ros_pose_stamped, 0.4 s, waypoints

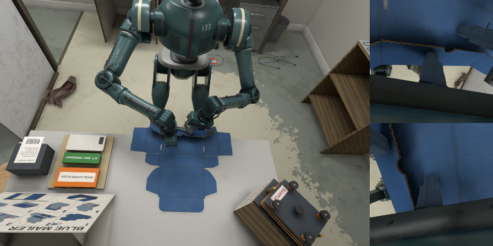R 488 -38 817, 1 24 -97, 100 1 2, 0. L 434 31 840, 9 -35 -93, 0 -94 35, 0. Base. Camera 908 -82 1687, -52 9 -85, 0 99 10
right_pose: {position: {x: 0.4875, y: -0.0384, z: 0.8166}, orientation: {x: -0.696, y: -0.707, z: -0.092, w: 0.082}}
right_gripper: {position: 0.0000}
left_pose: {position: {x: 0.4343, y: 0.0313, z: 0.8398}, orientation: {x: 0.983, y: 0.009, z: 0.045, w: 0.176}}
left_gripper: {position: 0.0000}
base: {forward: 0.0000, left: 0.0000, turn_left: 0.000}

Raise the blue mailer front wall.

right_pose: {position: {x: 0.4863, y: -0.0394, z: 0.8016}, orientation: {x: -0.697, y: -0.707, z: -0.083, w: 0.086}}
left_pose: {position: {x: 0.4380, y: 0.0318, z: 0.8240}, orientation: {x: 0.985, y: 0.013, z: 0.039, w: 0.168}}
base: {forward: 0.0000, left: -0.0001, turn_left: 0.000}
